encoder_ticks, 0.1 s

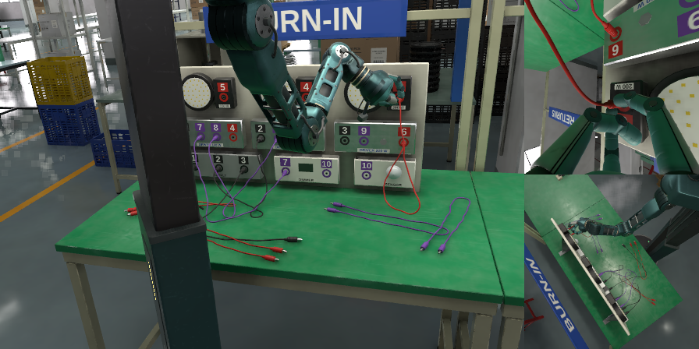R joints -33 28 104 -47 -103 -45, 614 205 326, 85 19 -50, 4 91 42, 21, tips 0 30 106, 11 6 148, -12 7 149. Torso joints 770. Base. Camera -232 -895 676, 32 87 -39, 93 -37 -7
1667,2368,3232,1516,873,1540,21,0,30,106,11,6,148,-12,7,149,770,0,0,2048

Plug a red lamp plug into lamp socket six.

1666,2370,3228,1517,875,1542,17,0,30,106,-10,-5,133,9,-5,134,770,0,0,2048
